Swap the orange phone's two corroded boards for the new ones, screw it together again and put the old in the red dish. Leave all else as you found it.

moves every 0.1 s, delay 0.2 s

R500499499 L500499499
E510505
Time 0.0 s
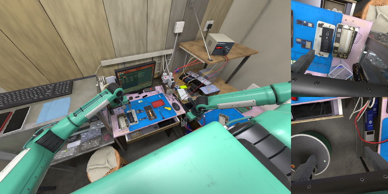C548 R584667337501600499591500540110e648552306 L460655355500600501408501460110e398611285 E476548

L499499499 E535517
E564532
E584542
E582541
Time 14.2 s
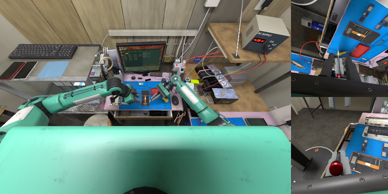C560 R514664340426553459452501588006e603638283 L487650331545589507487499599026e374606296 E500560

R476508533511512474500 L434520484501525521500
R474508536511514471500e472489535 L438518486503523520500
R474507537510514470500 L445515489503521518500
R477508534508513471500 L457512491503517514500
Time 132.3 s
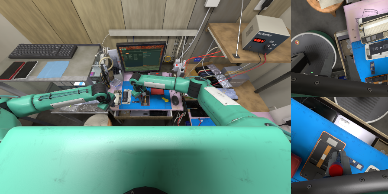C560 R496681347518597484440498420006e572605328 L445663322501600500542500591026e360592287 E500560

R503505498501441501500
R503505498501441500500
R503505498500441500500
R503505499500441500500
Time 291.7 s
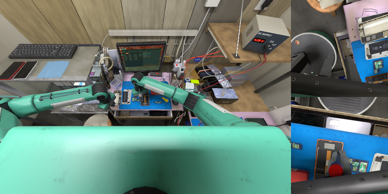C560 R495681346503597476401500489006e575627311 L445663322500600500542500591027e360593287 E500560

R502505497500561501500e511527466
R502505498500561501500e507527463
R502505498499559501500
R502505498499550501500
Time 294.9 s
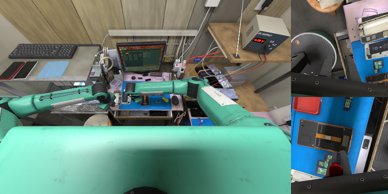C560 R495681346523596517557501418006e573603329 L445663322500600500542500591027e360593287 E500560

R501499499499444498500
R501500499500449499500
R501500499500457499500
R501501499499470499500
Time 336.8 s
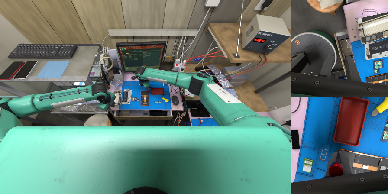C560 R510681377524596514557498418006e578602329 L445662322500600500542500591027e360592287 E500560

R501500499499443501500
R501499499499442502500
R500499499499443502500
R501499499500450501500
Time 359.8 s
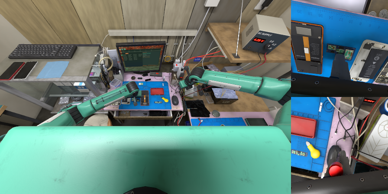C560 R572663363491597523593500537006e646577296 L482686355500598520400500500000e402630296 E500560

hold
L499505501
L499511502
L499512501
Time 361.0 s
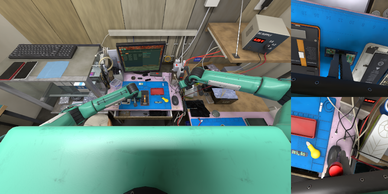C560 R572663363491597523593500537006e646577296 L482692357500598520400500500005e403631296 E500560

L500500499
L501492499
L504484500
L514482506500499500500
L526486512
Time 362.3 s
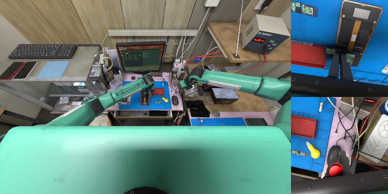C560 R572663363491597523593500537006e646577296 L513684371499598519400500498004e436627310 E500560

L519501508
L511503504
hold
L500500500500500500500
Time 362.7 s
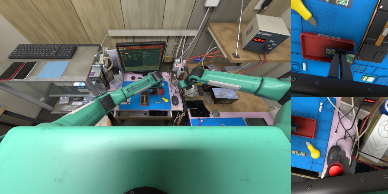C560 R572663363491597523593500537006e645577296 L524685376500598520400500497004e447625312 E500560

hold
hold
hold
L502503500500501500500
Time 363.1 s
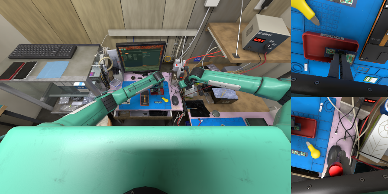C560 R572663363491597523593500537006e645577296 L525685376499598520400500497004e448625313 E500560

L505508501500502501500
L504511501
L500511500
L499506499
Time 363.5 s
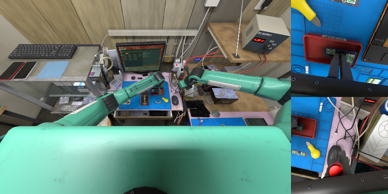C560 R572663363491597523593500537006e645577296 L527689377499598519400499499004e451625312 E500560

hold
hold
L499499499500500500495
hold
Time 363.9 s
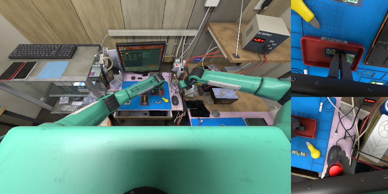C560 R572663363491597523593500537006e645577296 L527690377499598520400499499004e451625312 E500560

hold
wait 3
L499495499
L499489498e497496504
L500482495501500499500e494496504
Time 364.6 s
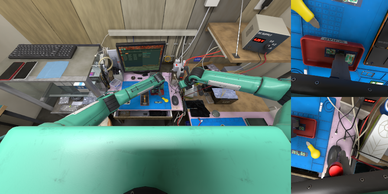C560 R572663363491597523593500537006e645577296 L526690377499598519400499499000e451625312 E500560

L502480488502500499500e492500501
L505488472504501500500
L508499457506501500500
L510503452507501500500
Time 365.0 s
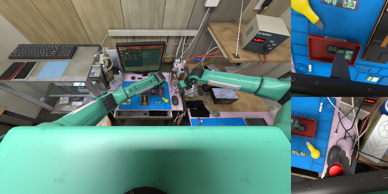C560 R572663363491597523593500537006e645577296 L528683371499597523400500499000e447626312 E500560

L508504457506501500500
L507503466505501500500
L505502477503500500500e499506493
L502501488e500501499
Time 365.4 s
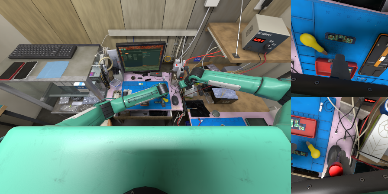C560 R572663363491597523593500537006e645577296 L532685354500595531400500501000e443633304 E500560

hold
hold
hold
L499504500
L498509501
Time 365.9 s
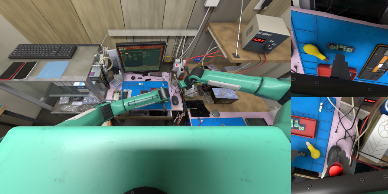C560 R572663363491597523593500537006e645577296 L532686351500595532400500500000e443634303 E500560

L498511500
L499509499
L500505499
L499503499
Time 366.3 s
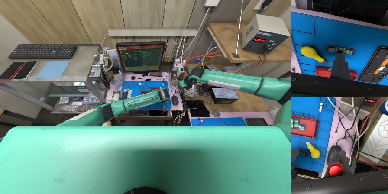C560 R572663363491597523593500537006e645577296 L532689351500595532400500500000e443635302 E500560

L499501498
L499501497501500500512
hold
hold
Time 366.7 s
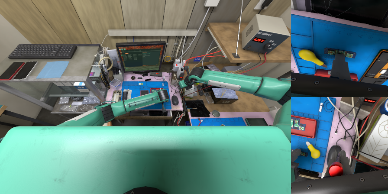C560 R572663363491597523593500537006e645577296 L532691351500595532400500500000e443635302 E500560

hold
L500499499
L500490501
L501481506
L503480521
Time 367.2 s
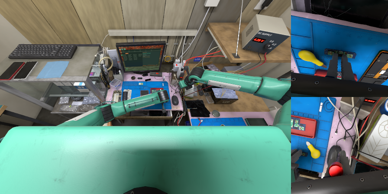C560 R572663363491597523593500537006e645577296 L532691350500594533400500500009e443635302 E500560

L505485536500499500500
L506491542e520481519
L506495541500499499500e520481518
L504499529500499499500
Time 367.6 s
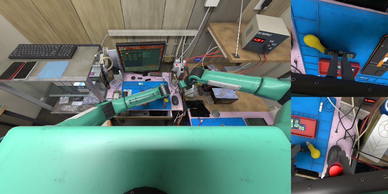C560 R572663363491597523593500537006e645577296 L534684362499594533400500499009e449629308 E500560

L502502516
L500502505
hold
hold
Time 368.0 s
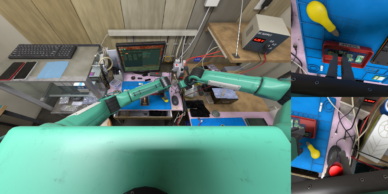C560 R572663363491597523593500537006e645577296 L536684372499595532400500498009e453626311 E500560

hold
L499505499
L499510499500501500500
L500511499
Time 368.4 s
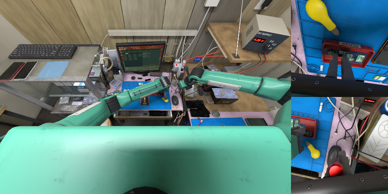C560 R572663363491597523593500537006e645577296 L536685373500595533400500498009e453626311 E500560

L500509499
L499505499
L499501499
L499500499500500500495
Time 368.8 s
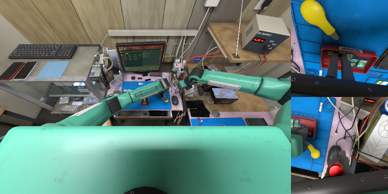C560 R572663363491597523593500537006e645577296 L536689373500595532400500499008e454627310 E500560

hold
hold
hold
hold
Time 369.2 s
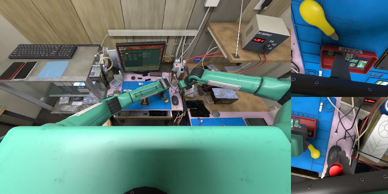C560 R572663363491597523593500537006e645577296 L536689373500595532400500499000e454627310 E500560

hold
R499498500500499499500 L499495499
L499489498500501500522
R499499500 L496479497501502500500
R499499500500502500500 L490472494503505500500
R498498498501512500500 L475471486506512499500e456501504
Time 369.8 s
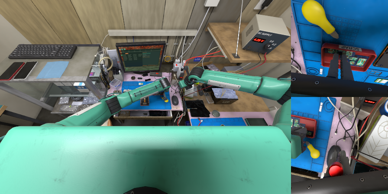C560 R572663363492597523593499538006e645577296 L535685372500594533400500501022e452626310 E500560

R496498497501525500500 L461473478508520499500
R494499495500539500500 L454475473509524498500
R494499494500549500500 L456474471510525497500
R495499493501554500500 L464472470510525496500
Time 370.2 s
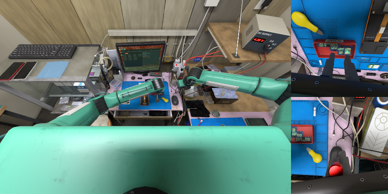C560 R571663363500597525600499504006e643580298 L522673364511590542403500526022e427627310 E500560

R495500492501556501500 L473466470510526495500e436482491
R494500491501557501500 L484459468510527494500e444477494
R494499491501556500500 L493454468509527493500
R493499491501555499500 L501453468508527492500
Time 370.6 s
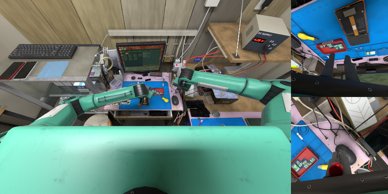C560 R569663360518596519572500431006e637588303 L510659352534582546420500560022e400621306 E500560

R493499490501556500500 L504454469507526492500
R492500490500556500500 L505463475505520494500
R492500490500557500500 L505472482503515495500
R491499490500555499500 L504486491501508497500
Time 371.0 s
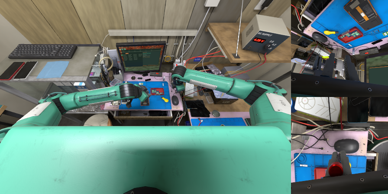C560 R566663356527596500498501400006e629595307 L511641339557573538445499584022e388612305 E500560

R490499490500555499500 L503498498
R488499490500556499500 L504504501
R487500490499555499500e494511498 L505505502
R482500489495554499500e496503501 L506506502
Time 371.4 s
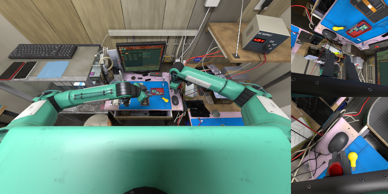C560 R562663352520596480426501432006e624603307 L512639337562571534451500587022e387610306 E500560

R476499488491552500500e494506501 L506507502
R468500486486551501500 L507508503
R460501484481550503500 L507508503
R451500484476548506500 L507507503
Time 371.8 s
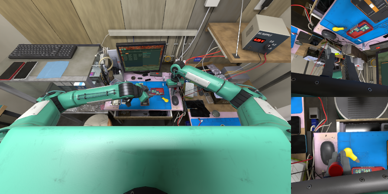C560 R552663347497592460400499503006e622606306 L515642339561571534451500587022e390612306 E500560

R446499483474545509500 L507507503
R443499484475542514500 L506506503e506500504
R445499487478538519500 L505505502
R456498491484531518500 L504504501
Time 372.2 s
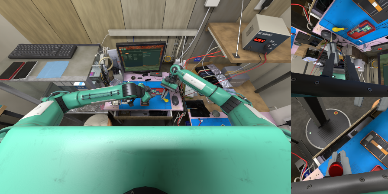C560 R530663341454570446424501565006e616619300 L518645340562571534451500587022e393613307 E500560

R469498494490523514500 L504504501
R483499497496512508500 L503503501
R494499499499504503500 L503502501
R499499500
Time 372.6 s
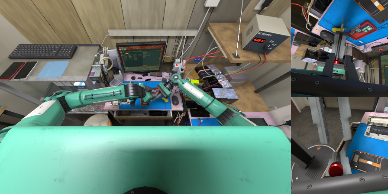C560 R515663338424549457451501587006e614628289 L520647342561571534451500587022e394614308 E500560

L500500500
hold
hold
hold
L505503501
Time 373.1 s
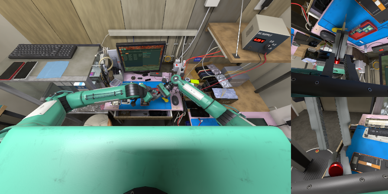C560 R515663338424549457451501587006e614628289 L520648342562571534451500587022e395615308 E500560

L511506503500501500500
L513508504
L510507504
L505505501
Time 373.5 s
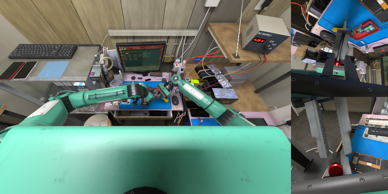C560 R515663338424549457451501587006e614628289 L524650343562571534452500588022e398616309 E500560

hold
hold
L499499499500500500478
hold
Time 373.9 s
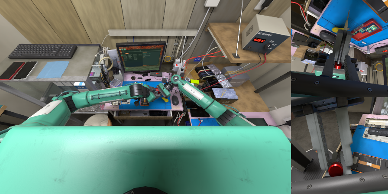C560 R515663338424549457451501587006e614628289 L525652344562571534452500588022e400617309 E500560

hold
L500499499
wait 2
R500499499500500500516
hold
